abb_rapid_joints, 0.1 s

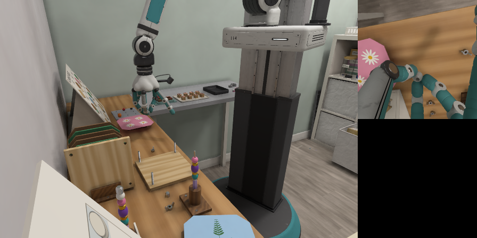R joints 29 49 108 -1 22 -32, 484 -238 121, 0 -1 -100, 100 6 0, 12, tips 0 -13 146, 104 -34 136, 8 12 146, -8 11 146, -108 -35 134. Torso joints 864. Camera 1028 454 444, -67 -64 -38, -68 73 -2
MoveAbsJ [29.2,49.2,108.3,-1.0,22.0,-31.8], vmax, fine, tool0;
g_MoveTo 11.8;
Set_thumb [0.0,-13.5,146.2];
Set_index [104.1,-34.0,136.1];
Set_middle [8.3,11.6,146.3];
Set_ring [-8.3,11.3,146.4];
Set_little [-107.8,-35.1,133.8];
Set_torso [864.0];

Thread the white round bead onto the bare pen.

MoveAbsJ [22.6,47.8,108.8,-0.8,23.6,-28.4], vmax, fine, tool0;
g_MoveTo 0.0;
Set_thumb [0.0,-11.3,144.7];
Set_index [103.7,-34.0,136.3];
Set_middle [6.7,9.1,144.9];
Set_ring [-6.6,8.7,145.0];
Set_little [-107.6,-35.2,134.2];
